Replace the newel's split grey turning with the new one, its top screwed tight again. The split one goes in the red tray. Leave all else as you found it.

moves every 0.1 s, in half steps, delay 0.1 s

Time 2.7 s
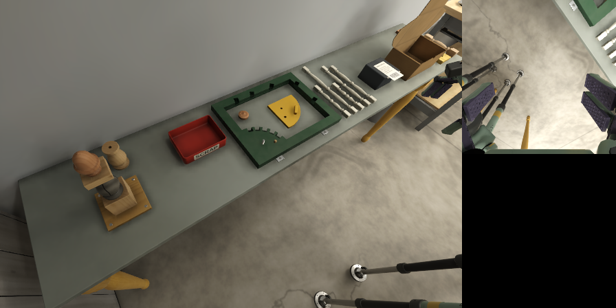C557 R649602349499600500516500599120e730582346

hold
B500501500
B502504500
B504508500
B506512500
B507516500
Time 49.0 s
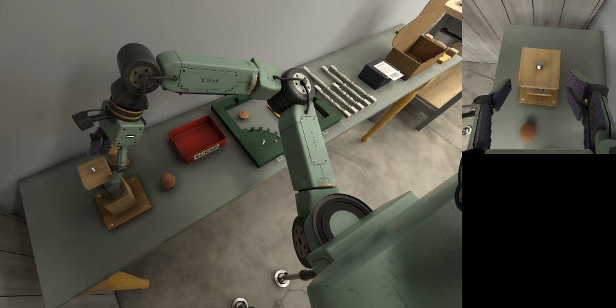C557 R438619309451579463440501580082e549600357

R481498485491510514500
R492502494496506507500
hold
hold
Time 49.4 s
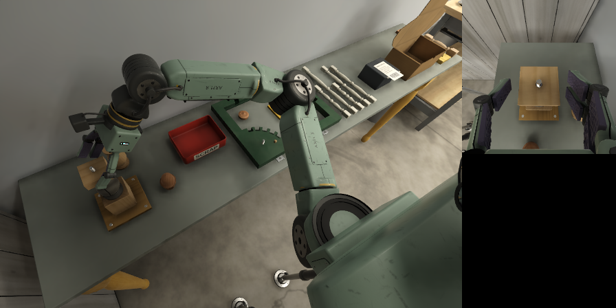C557 R435619307445575463445500583082e550601358

R500500500500500500466
hold
hold
hold
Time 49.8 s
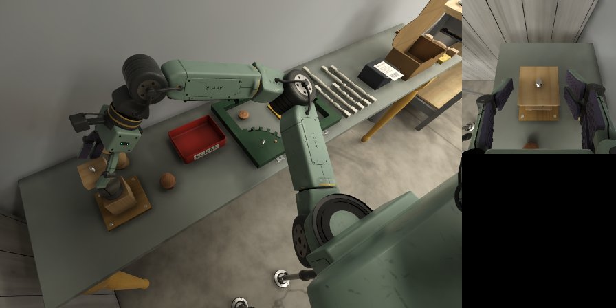C557 R435619307445575463445500583069e550601358

hold
hold
hold
hold
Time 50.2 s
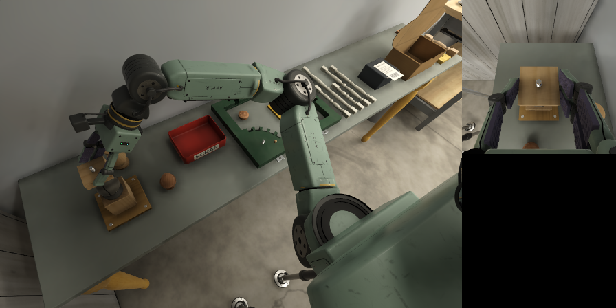C557 R435619307445575463445500583058e550601358

hold
hold
hold
hold
R501488499
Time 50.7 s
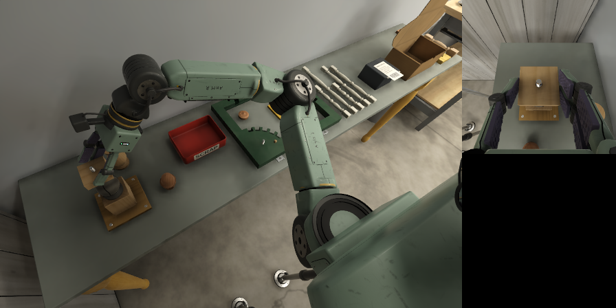C557 R435619307445575463445500583057e550601358

R501472499
R500454500
R499444499
R499442499
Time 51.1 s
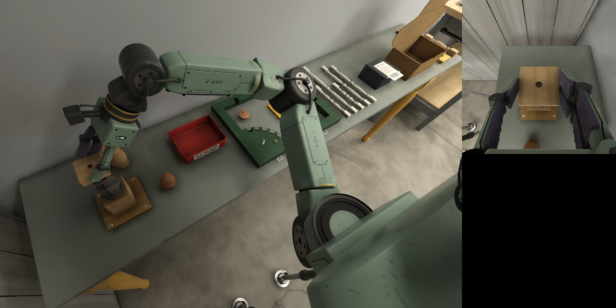C557 R435610307445575463445500583057e549597356

R496450496500502500500
R489468485499506501500
R483488472499512501500
R472512458501516501500e475492491
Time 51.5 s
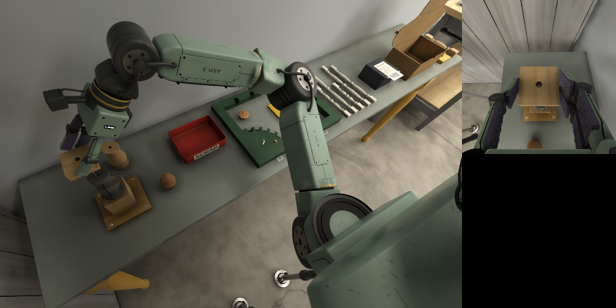C557 R433603304443574465448501586057e547592354

R462528445501518501500e458502490
R454540436500518500500e444514489
R454546433500518500500e438510484
R457560436500520500500e440520485
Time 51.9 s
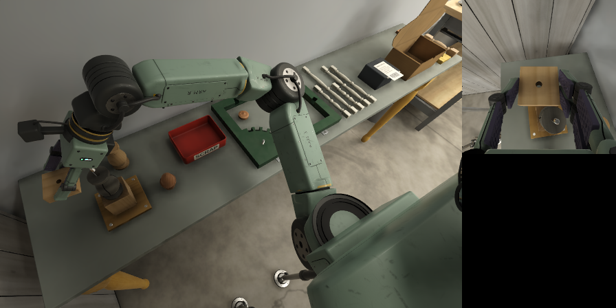C557 R423612289439575474462500592057e536593351

R462574442500522500500e447516484
R468586448499526501500e458502482
R476590457500528503500e460508483
R482594463501526501500e451532486
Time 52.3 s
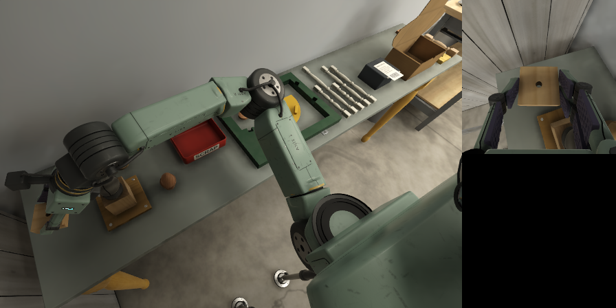C557 R417628280435574485478500597057e525596347

R483598467500526500500e448534483
R486600470500524500500
R488596470500520500500
R492588474500514500500
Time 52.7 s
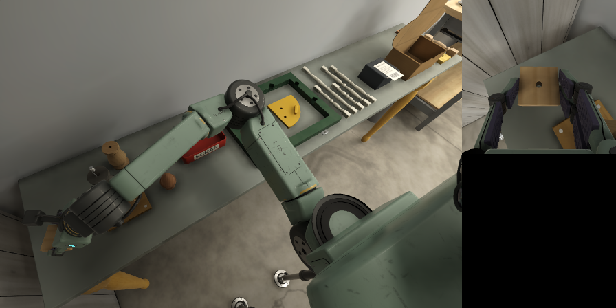C557 R414649273433574496495500600057e514602343

R495578480500508500500
R499554487500504500500
R500534492
R502518496
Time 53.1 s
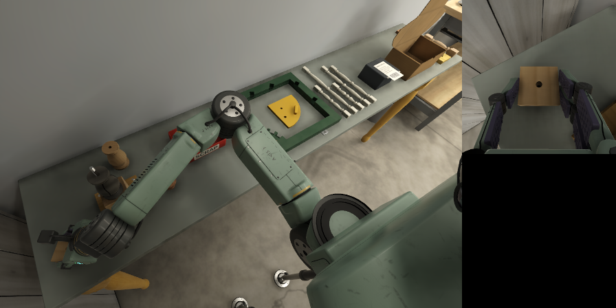C557 R413662270433574499499500600057e510608341

hold
R500500500
hold
R500500500
R500506500
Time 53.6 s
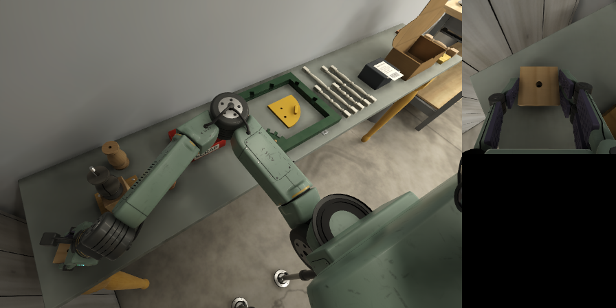C557 R413663270433574499499500600057e509608341

R500514500
R500518500
R500516500
hold
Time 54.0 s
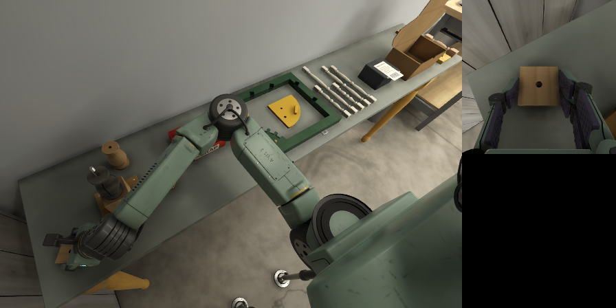C557 R413666270433574499499500600057e509610341

R500502500
hold
hold
R500500500500500500525
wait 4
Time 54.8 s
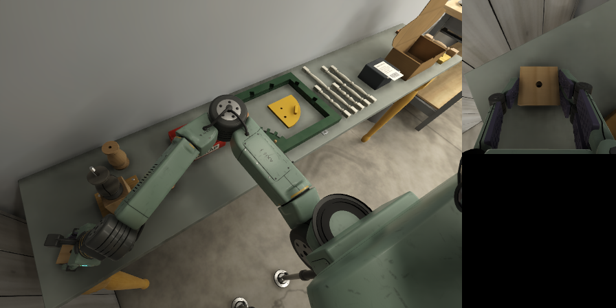C557 R413666270433574499499500600062e509611341

hold
hold
hold
hold
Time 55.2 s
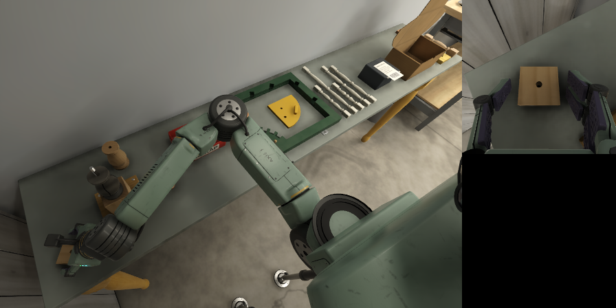C557 R413666270433574499499500600082e509611341

hold
R510492499
R523482498500502500500
R540468496500504500500
R555458495500508500500
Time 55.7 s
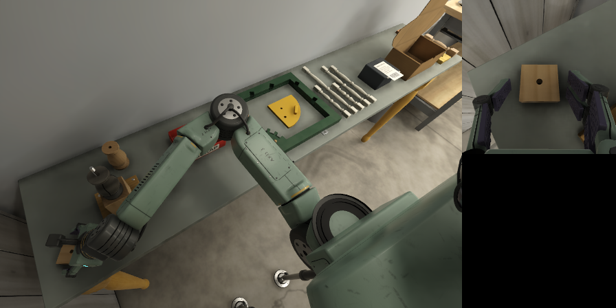C557 R416664269433574500500500600082e511608342

R568448500500512500500
R579444508500516500500
R581444523500522500500e543450511
R579448538501528501500e548456516
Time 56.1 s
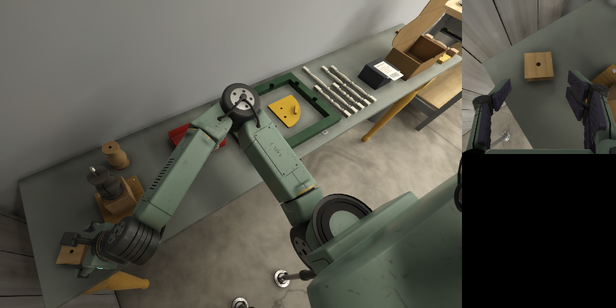C557 R431653270433574506509500600082e519599345

R570456558501530501500e546494526
R554466573500530500500e548512531
R536474589500528500500e560506532
R516478594501524501500
